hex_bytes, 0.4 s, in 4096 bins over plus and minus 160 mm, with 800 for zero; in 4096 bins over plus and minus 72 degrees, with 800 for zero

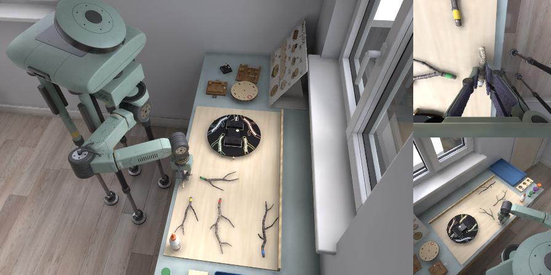R -158 1297 787, 0 100 0, -99 0 16, 13. Base. Camera 1338, -4 79 61, 100 5 0

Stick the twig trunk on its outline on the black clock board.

63C732646805801611FEF800800800
